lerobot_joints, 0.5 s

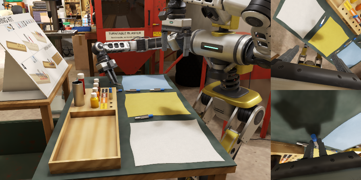R joints 52 70 -48 78 -72 102 -103, 399 -399 36, -19 50 -85, -94 -35 0, 16. L joints 126 16 -88 95 -54 98 -98, 342 7 275, 0 0 -100, 0 -100 0, 110. Torso joints 306. Base. Camera 937 634 453, -51 -78 -37, -83 55 -1
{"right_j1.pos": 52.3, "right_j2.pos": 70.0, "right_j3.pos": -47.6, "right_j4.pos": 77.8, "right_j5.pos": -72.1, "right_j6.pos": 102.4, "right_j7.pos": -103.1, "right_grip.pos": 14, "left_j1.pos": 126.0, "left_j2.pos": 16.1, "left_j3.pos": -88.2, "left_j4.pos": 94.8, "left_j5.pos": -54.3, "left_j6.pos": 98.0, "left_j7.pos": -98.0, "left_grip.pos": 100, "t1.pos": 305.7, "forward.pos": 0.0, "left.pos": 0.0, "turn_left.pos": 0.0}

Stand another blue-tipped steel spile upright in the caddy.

{"right_j1.pos": 56.5, "right_j2.pos": 71.0, "right_j3.pos": -45.9, "right_j4.pos": 85.3, "right_j5.pos": -75.0, "right_j6.pos": 103.5, "right_j7.pos": -99.8, "right_grip.pos": 0, "left_j1.pos": 126.0, "left_j2.pos": 16.1, "left_j3.pos": -88.2, "left_j4.pos": 94.8, "left_j5.pos": -54.3, "left_j6.pos": 98.0, "left_j7.pos": -98.0, "left_grip.pos": 100, "t1.pos": 305.7, "forward.pos": -0.2, "left.pos": 0.0, "turn_left.pos": 0.0}
